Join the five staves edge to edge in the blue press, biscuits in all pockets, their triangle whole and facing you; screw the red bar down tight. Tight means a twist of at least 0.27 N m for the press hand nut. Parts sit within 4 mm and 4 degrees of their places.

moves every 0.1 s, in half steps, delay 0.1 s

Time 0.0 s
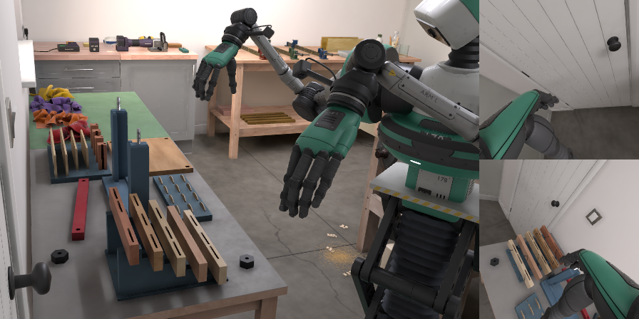C521 R492579582499600500439500421096t515488623i521606624m504606625r487607622l472604602e562590615 L533579423501600500561500579096t515512623i521394624m504394625r487393622l472396602e625563424

hold
B499498499
B495494496
B490489493
B485483489
B481477486
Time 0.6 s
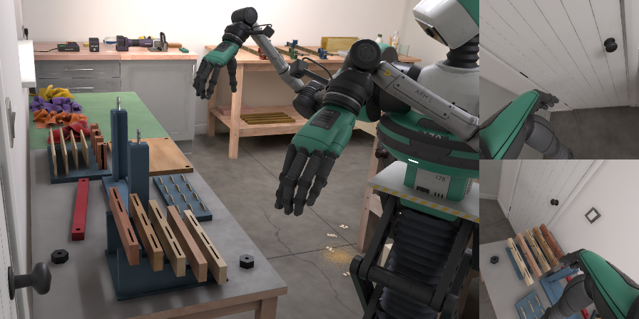C521 R492579586499600501438500422096t515488623i521606624m504606625r487607622l472604602e563590618 L531580427500600500562500578096t515512623i521394624m504394625r487393622l472396602e623563426

B477472483
R498502505 B474469481
B472467479
B471466477
B470465477
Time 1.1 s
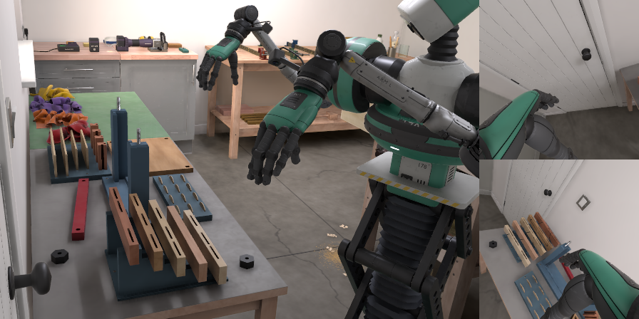C521 R493579614499600500433500426096t515488623i521606624m504606625r487607622l472604602e565590639 L521579453501600500567500574096t515512623i521394624m504394625r487393622l472396602e614563444

B471466478
B472467479
B474470481
B477473483
B482478486
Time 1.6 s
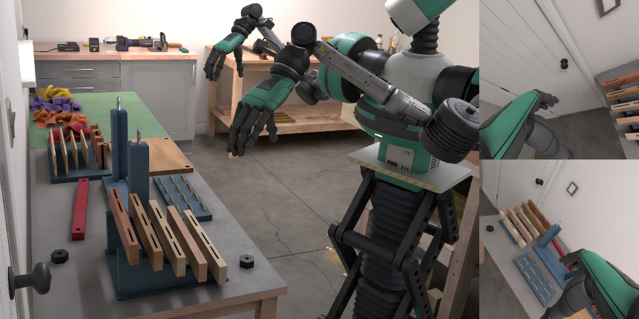C521 R496580645499600500428500431096t515488623i521606624m504606625r487607622l472604602e570590665 L513579482501600499572500569096t515512623i521394624m504394625r487393622l472396602e604563467

B486483489
B491489493
hold
B500496497
B501492495
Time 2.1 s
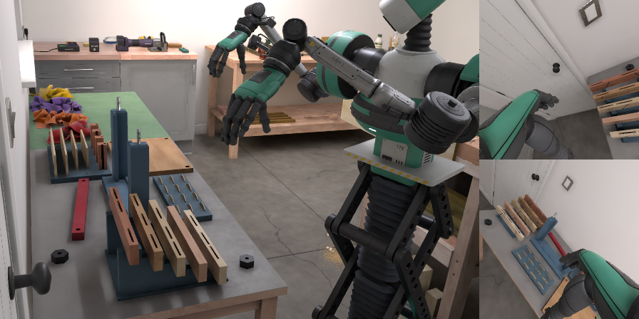C521 R498580657499600500426499433096t515488623i521606624m504606625r487607622l472604602e573590677 L510579494501600499574500567096t515512623i521394624m504394625r487393622l472396602e601563478

B502484491
B502477488
L494498511 B503470484
B504463481
B505458478
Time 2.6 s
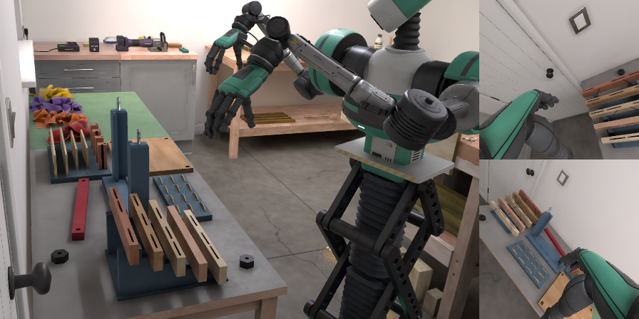C521 R494579668499600500423500436096t515488623i521606624m504606625r487607622l472604602e570590684 L499579504500600500577500564096t515512623i521394624m504394625r487393622l472396602e591563484

B505453475
B505450473
B505446471
B505444469
B506441468
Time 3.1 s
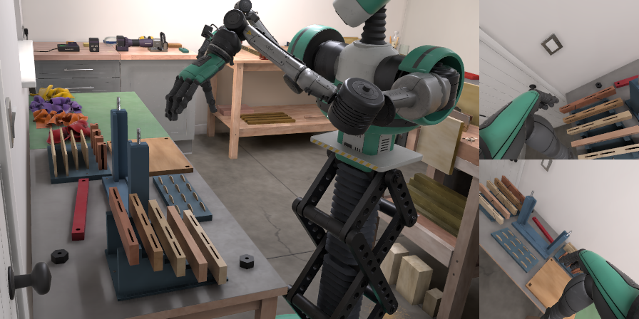C521 R485579696499600501418500443096t515488623i521606624m504606625r487607622l472604602e563590704 L476579532500600500582500557096t515512623i521394624m504394625r487393622l472396602e566563503

B506440468
B506440468
B505442468
B506444469
B506446471
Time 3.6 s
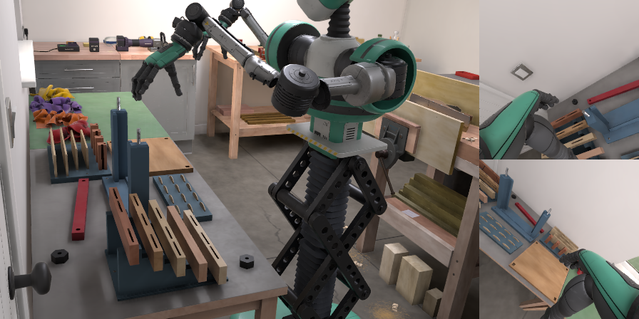C521 R478580731500600500412500453096t515488623i521606624m504606625r487607622l472604602e556590730 L450579570501600500588500547096t515512623i521394624m504394625r487393622l472396602e538563530

B505449473
B504454476
B504459478
B504465481
B504471484
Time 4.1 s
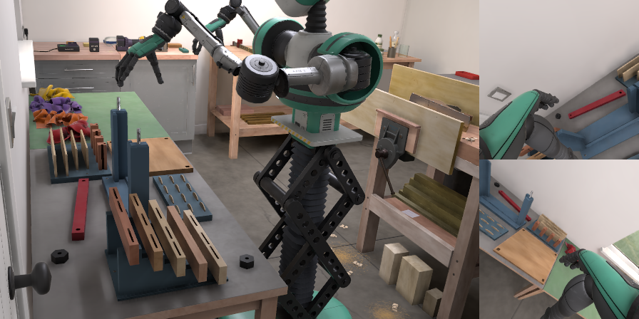C521 R476580760500600500408500461096t515488623i521606624m504606625r487607622l472604602e553590753 L434579601501600499592500539096t515512623i521394624m504394625r487393622l472396602e516563555

B503478488
B502485492
B501492496
hold
hold
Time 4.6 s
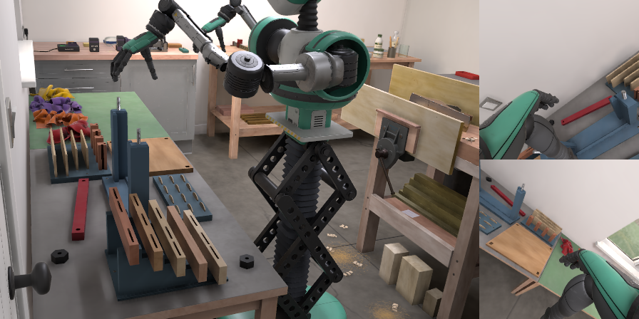C521 R475580770500600500407500464096t515488623i521606624m504606625r487607622l472604602e552590762 L428579613501600499593500536096t515512623i521394624m504394625r487393622l472396602e508563566

hold
hold
hold
hold
hold
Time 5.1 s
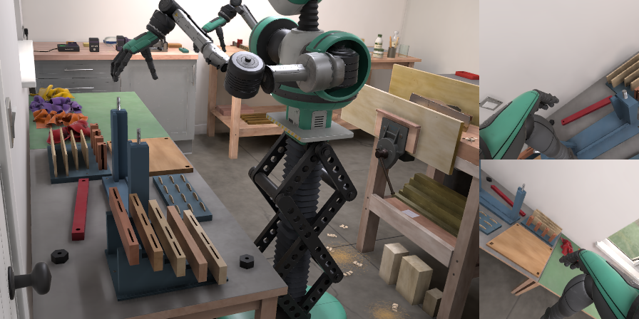C521 R475579769499600501407500463096t515488623i521606624m504606625r487607622l472604602e552590762 L428579612500600500593500537096t515512623i521394624m504394625r487393622l472396602e508563565

hold
hold
R500504500e493510499 L500504500e499512503
R500516500e480530496 L500518500e495538509
R497532499e471554494 L498536501e491564513
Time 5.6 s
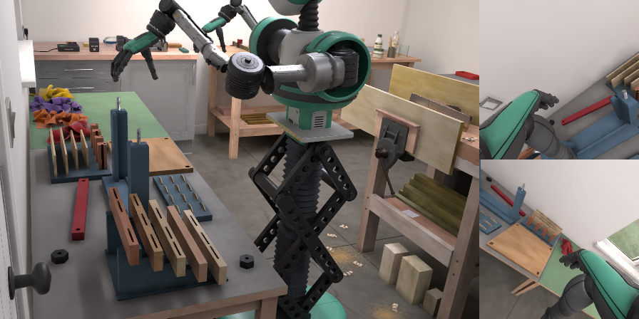C521 R475580769499600501407500464096t515488623i521606624m504606625r487607622l472604602e552591762 L429580612500600500593500536096t515512623i521394624m504394625r487393622l472396602e508564566

R497546499e467568491 L497550499e489582514
R497558499e468574488 L497560499e489588514
R499554498e473568488 L499556498e490580511
R499548498e479558492 L499548498e491570509
R502544499e480554494 L502544499500500500500e489566510
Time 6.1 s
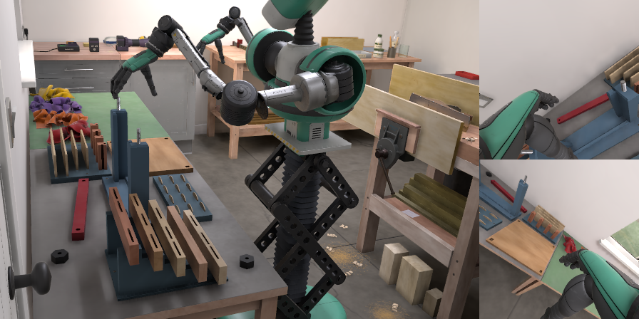C521 R475593769499600501407500464096t515488623i521606624m504606625r487607622l472604602e545607759 L428593612500600500593500537096t515512623i521394624m504394625r487393622l472396602e506583569

R502546499e480554494 L503546501e489566510
R500544500e484552494 L500544500e489566510
R500540500e489544496 L499540498e487562510
R500540500e495540498 L500540500e488564512
R503536501e496538500 L503534501e485562516
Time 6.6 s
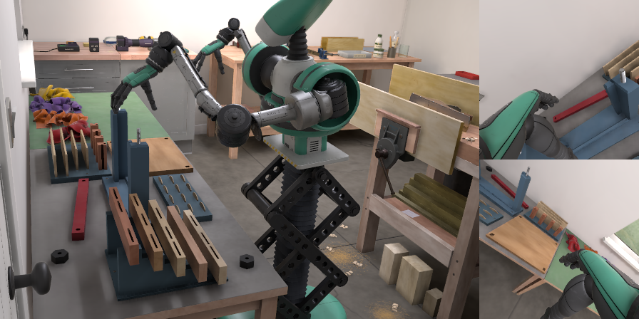C521 R475604769499600501407500464096t515488623i521606624m504606625r487607622l472604602e541620757 L428604612501600500593499537096t515512623i521394624m504394625r487393622l472396602e503599571

R503524501e492530502 L503518501e484552518
R503506501 L503502501e490528516
Le498508510
hold
hold
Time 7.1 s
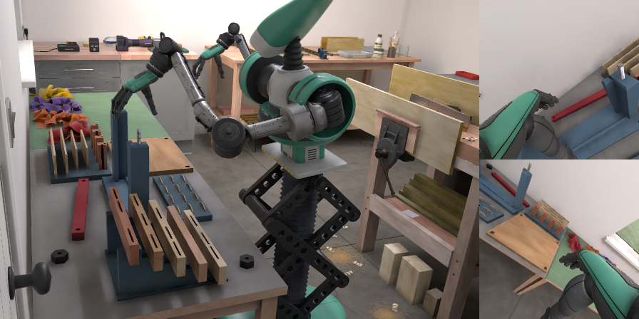C521 R475607769499600501407500464096t515488623i521606624m504606625r487607622l472604602e540626758 L428607612500600500593500537096t515512623i521394624m504394625r487393622l472396602e500609574

hold
hold
hold
Li501500500m501500500r500516501l500505502
Li502500500r500543492l502529507
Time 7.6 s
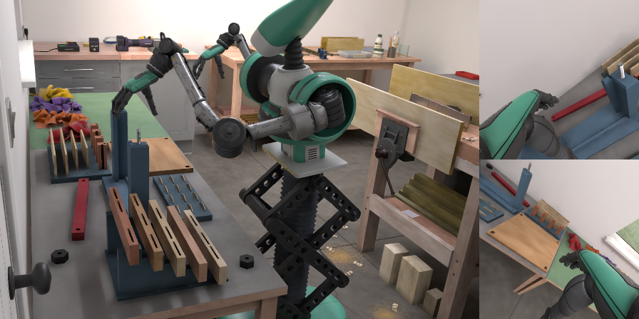C521 R475607769499600501407500464096t515488623i521606624m504606625r487607622l472604602e540626757 L428607612501600500593500537096t515512623i521394624m504394625r487394622l472396602e501610574

Li502500500m502500500r502561465l506557491
Lr503546448l507557463
Ll504531455
Ll500507469
Ll500500490
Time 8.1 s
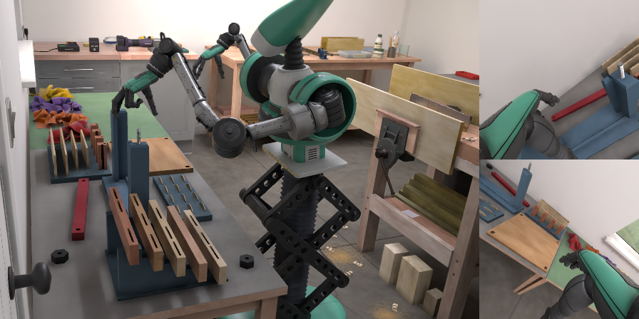C521 R475607769499600501407500464096t515488623i521606624m504606625r487607622l472604602e540626757 L429607612501600500593500537096t515512623i523394624m506394625r490460570l478461564e501610574

Lt500499500i500505501m500502500r500500496l501500495
L504504498t500493501i500510501m500507500
L508508498t500489501i501514501m500512500e504502485
L516516497t500485501i501512500m500512500e508502474
L522520496t500487500i500511500m500512500e512502464
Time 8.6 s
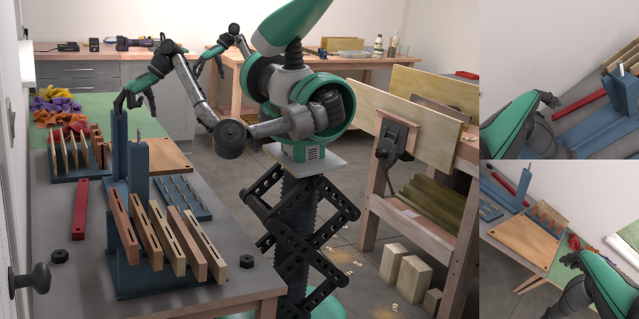C521 R475608769499600501407500464096t515488623i521606624m504606625r487607622l472604602e540626757 L430608612500600500593500537083t515503624i524408626m506403625r490460567l479461560e501610573

L532528492t500488500i500511500m500512500e516508459
L538534491500500500500t500487500i500512500m500512500e521512455
L544540491t500487500i500512500m500512500e525510449
L546542490t500489500i500512500m500512500e529502445
L548544489t500491500i500513500m500512500e530496442
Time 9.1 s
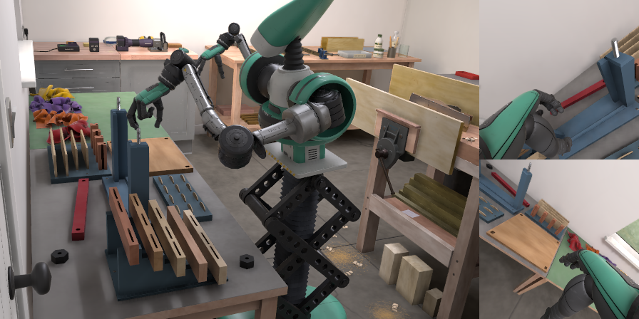C521 R475608769499600501407500464096t515488623i521606624m504606625r487607622l472604602e540626757 L438617610500600500593500537043t515483624i524426626m506423625r490460567l479461559e505612563

L548544489t500491500i500512500m500512500e533490443
L549546491t500490500i500506500m500511500e532492445
L548544489t500491500i500503500m500505500e533504456
L549546491t500496500m500504500
L549546491i500502499
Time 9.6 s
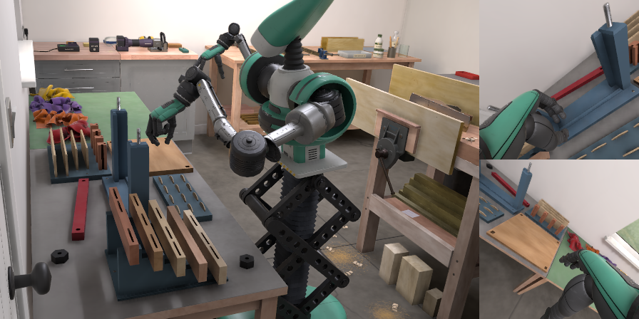C521 R475608769499600501407500464096t515488623i521606624m504606625r487607622l472604602e540626757 L450628607500600500593500536016t515469625i524439626m506438626r490460567l479461559e513611549

L549546491t501493497i499505498m500505498r500499498l500499499
L548546489t500498500i499500500m500500499r500500499l500499500
L548546489i500498500m500499500
L546546490r500500501l500500501
L544548491i501499500
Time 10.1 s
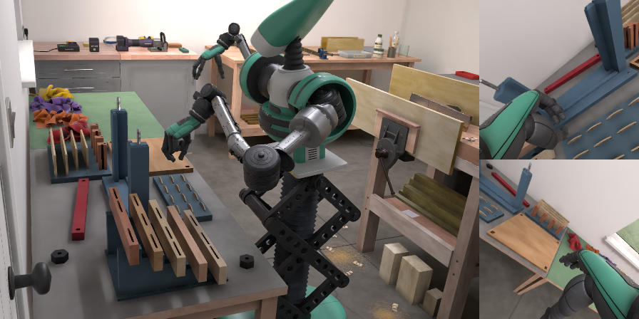C521 R475608769499600501407500464096t515488623i521606624m504606625r487607622l472604602e540626757 L463639605500600500593500536011t515466624i523440625m506440625r490460566l479460559e523618543

L544548491
L544550491
L544550491e541512479
L542552491e542510481
L539552493e541510483
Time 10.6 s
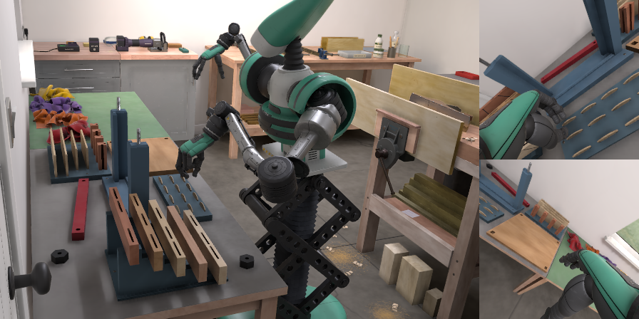C521 R475608769499600501407500464096t515488623i521606624m504606625r487607622l472604602e540626757 L474652603500600500593500536012t515467625i524439625m506440625r490460566l479461560e533623538

L532550494500500500500
L526548495
L516542497
L506536499
L502526499
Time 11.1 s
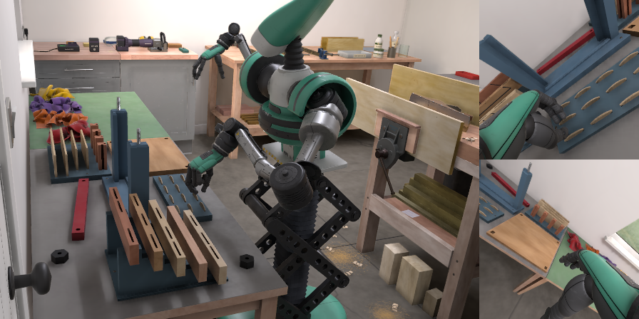C521 R475608769499600501407500464096t515488623i521606624m504606625r487607622l472604602e540626757 L480663602500600500593500536012t515467625i524439625m506440625r490460566l479461560e542626535

R500500500 L499518498
hold
L500504500
L500500500
hold
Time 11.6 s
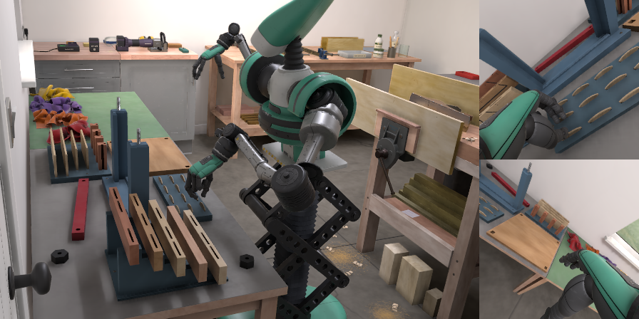C521 R475608769499600501407500464096t515488623i521606624m504606625r487607622l472604602e540626757 L480667601500600500593500536012t515467625i524439625m506440625r490460566l479461560e543627535

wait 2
L510506498500498500500
L518514496502496499500
L518526496
L510532498500498500500
L502532499
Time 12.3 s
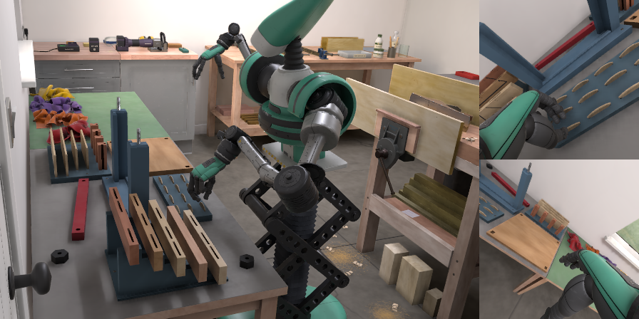C521 R475608769499600501407500464096t515488623i521606624m504606625r487607622l472604602e540626757 L483669601500600501593499538012t515467625i524439625m506440625r490460566l479461560e546628534

L500526500
R500500500 L500516500
hold
hold
Lt500496500i500502500m500502500
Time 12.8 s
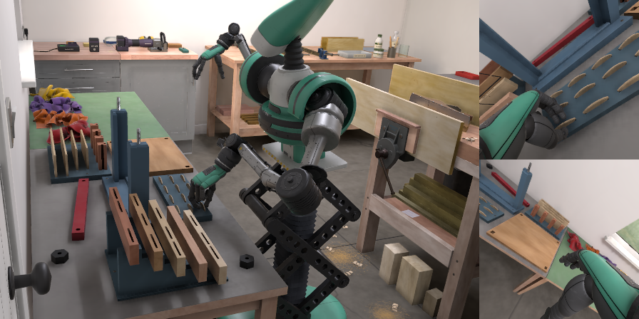C521 R475608769499600501407500464096t515488623i521606624m504606625r487607622l472604602e540626757 L483675601500600500592500538012t515467625i524439625m506440625r490460566l479461560e547629535

Lt500494500i500504500m500504500
Lm500504500
Lt500495500i499504500m500505500
Lt500495500i500504500m500505500
Lt500499500i500504500m501500500
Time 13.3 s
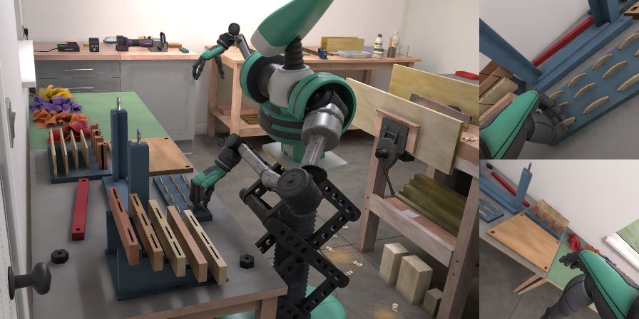C521 R475608769499600501407500464096t515488623i521606624m504606625r487607622l472604602e540626757 L483675601500600500592500538002t515461625i524444625m506444625r490460566l479461560e547629535

Lt500497499i500501500m500501499
Lt501482493i498506497m499507496r500500498l500500499
Lt503469485i497512494m498515492r500500497l500500497
Lt505461478i496518491m498519489l501500497
L500496500r500500497
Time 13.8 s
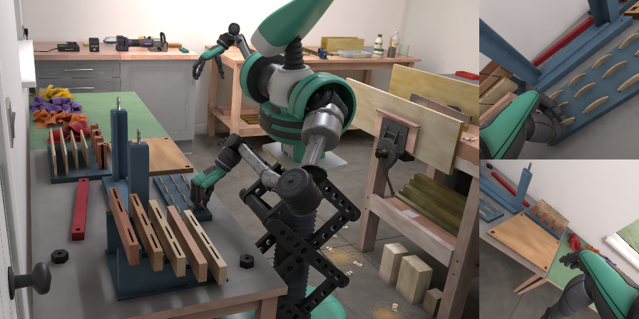C521 R475608769499600501407500464096t515488623i521606624m504606625r487607622l472604602e540626757 L483675601500600500592500538000t514459624i524446625m503446625r490460564l479461558e547629535

L500484500r500500497l501499498e491490495
L498468496m498518490l500500498
L494448483r500500497l500500498
L488434464l500500498
L481434436498500501500r500500497l500499498
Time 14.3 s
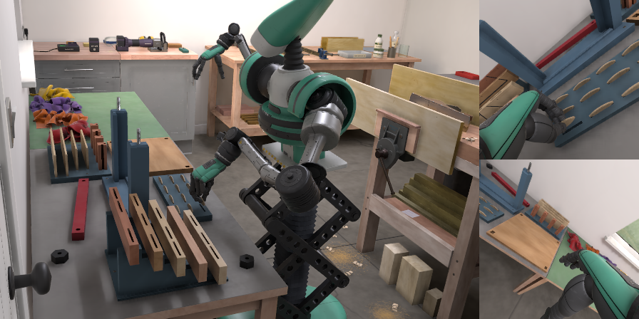C521 R475608769499600501407500464096t515488623i521606624m504606625r487607622l472604602e540626757 L482667599500600500592500538000t515458624i522445625m507446625r491460560l479460555e546627533

L478444413496500502500
L479456397495498503500r499499498l500499498
L484462393497498503500
L491468390497498503500e580434463
L499470388497500503500t505464479r500499499l500499499
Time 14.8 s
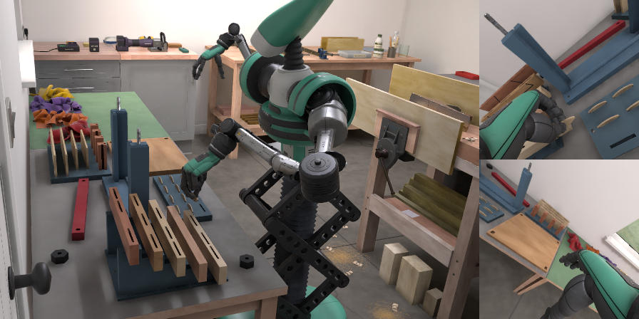C521 R475608769499600501407500464096t515488623i521606624m504606625r487607622l472604602e540626757 L477655576498600498592502539000t515458624i522445625m507446625r490459557l478459552e557614524

L508474388497500503500
L518476390
L527478393500498504500r500498499
L535478394
L543482394500500504500
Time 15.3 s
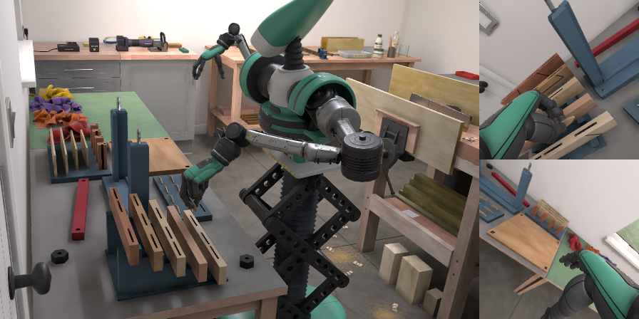C521 R475608769499600501407500464096t515488623i521606624m504606625r487607622l472604602e540626757 L481649548496600496592506540000t515458624i522445625m507446625r490457556l478458551e579598520

L549486396
L554496398500500504500
L555508404
L548528418502500504500e545466526
L539546438
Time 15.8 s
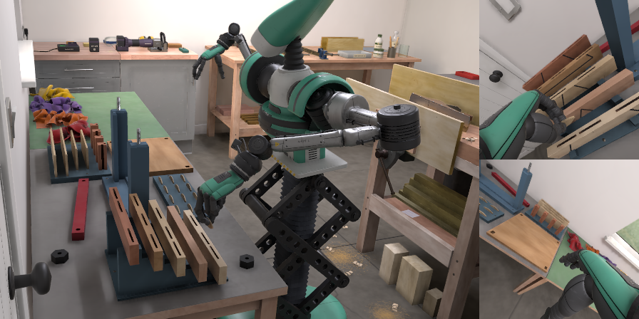C521 R475608769499600501407500464096t515488623i521606624m504606625r487607622l472604602e540626757 L493648523493600496592508539000t515458624i522445625m507446625r490457556l478458551e600580526

L523548465
L511540486
L500522500
hold
hold
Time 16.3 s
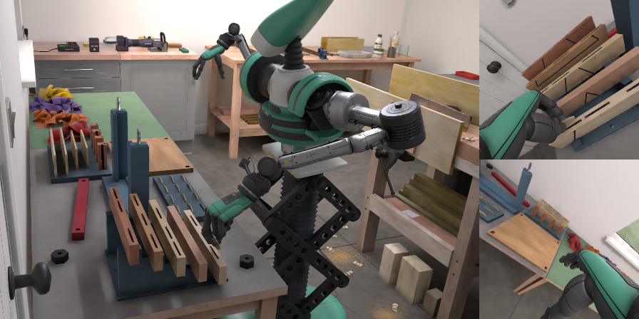C521 R475608769499600501407500464096t515488623i521606624m504606625r487607622l472604602e540626757 L497657517492600497592508539000t515458624i522445625m507446625r490457556l478458551e602579527

hold
L500512500500506500500
L497522499500512500500
L497524499499512498500
L496514500
L497510499
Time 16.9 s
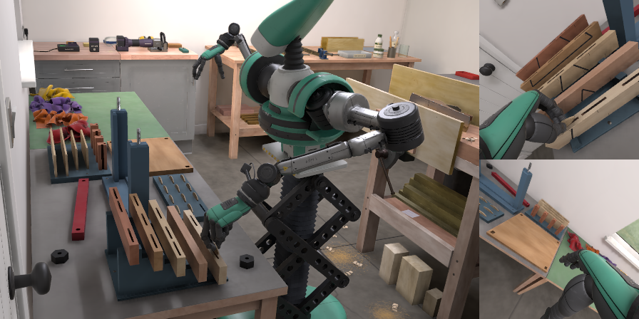C521 R475608769499600501407500464096t515488623i521606624m504606625r487607622l472604602e540626757 L497661517493600497594508533000t515458624i522445625m507446625r490457556l478458551e601580527

L500510500
L502512499
L502514499
hold
hold
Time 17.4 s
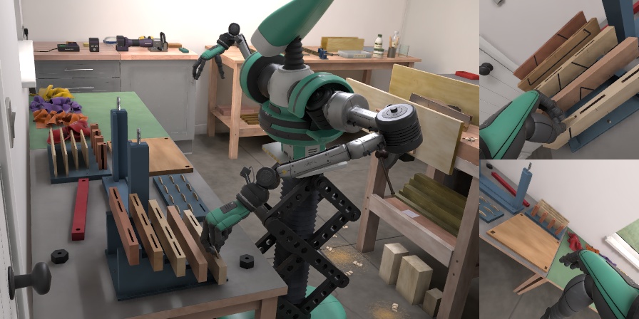C521 R475608769499600501407500464096t515488623i521606624m504606625r487607622l472604602e540626757 L497663517493600497594508533000t515458624i522445625m507446625r490457556l478458551e600581526

L500506500
Lt504465480m498519489
hold
L500504500t502481492i499509496m499510495
L500500500t501500500i500501500m501500500
L499498498t500501500i500499500m501499500
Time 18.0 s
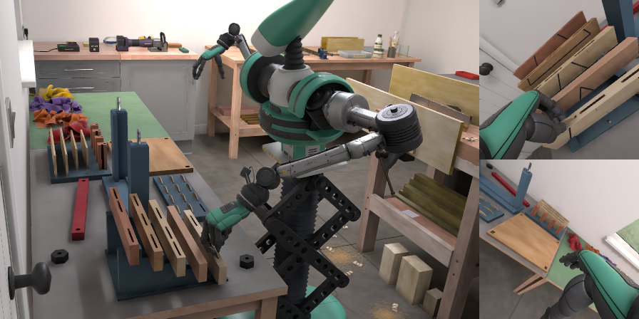C521 R475608769499600501407500464096t515488623i521606624m504606625r487607622l472604602e540626757 L497663517493600497594508533000t515458624i522444625m506446625r490457556l478458551e600581526

L500498500t500501500i500499500m500499500
L500492500t500501500i500498500m500498500
L498482501t500502500i500497500m500497500
L497478499t500499500i501504500m500501500r500503511l501503509
L497486499t500499500i501504500m500501500
